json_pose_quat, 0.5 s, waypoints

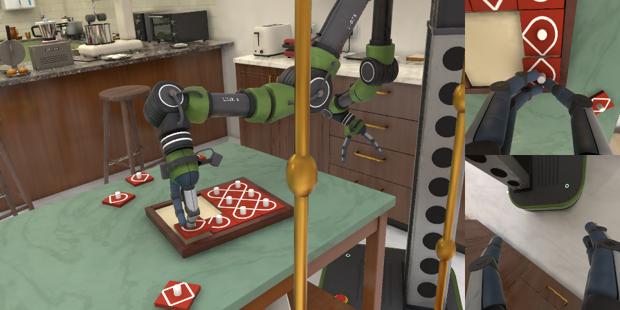R 128 -355 611, -29 33 -90, 96 9 -28, 126, tips 0 -75 146, 12 74 147, -12 74 147. L 409 692 866, 0 -1 -100, -69 73 -1, 2, tips 0 9 146, 12 -13 147, -12 -6 146. Base. Camera 49 1359 1293, 33 -87 -36, -94 -33 -7
{"right": {"position": [0.128, -0.355, 0.611], "rotation": [0.224, -0.675, -0.703, -0.018], "gripper": 0.126, "thumb": [0.000, -0.075, 0.146], "index": [0.012, 0.074, 0.147], "middle": [-0.012, 0.074, 0.147]}, "left": {"position": [0.409, 0.692, 0.866], "rotation": [0.000, -0.369, 0.929, -0.004], "gripper": 0.002, "thumb": [0.000, 0.009, 0.146], "index": [0.012, -0.013, 0.147], "middle": [-0.012, -0.006, 0.146]}, "base": [0.000, 0.000, 0.000]}

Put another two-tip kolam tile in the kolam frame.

{"right": {"position": [0.128, -0.356, 0.611], "rotation": [0.225, -0.674, -0.703, -0.019]}, "left": {"position": [0.406, 0.694, 0.854], "rotation": [0.006, -0.370, 0.929, -0.020], "gripper": 0.000, "thumb": [0.000, 0.006, 0.145], "index": [0.012, -0.006, 0.145], "middle": [-0.012, -0.005, 0.146]}}
